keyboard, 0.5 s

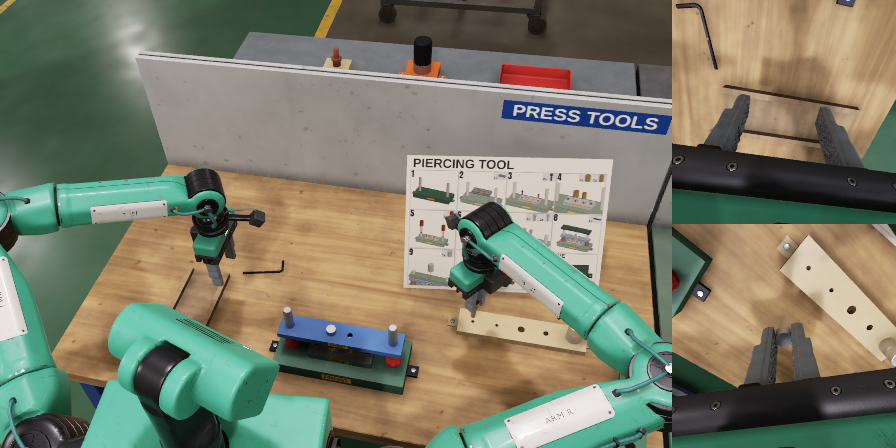R 204 1078 810, 0 100 0, 80 0 60, 15. L -294 1070 916, 0 100 0, -24 0 -97, 64. Base. Camera 1231, -4 72 69, 100 6 0

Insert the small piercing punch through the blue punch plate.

R> a108 r45 s12 e8 x15
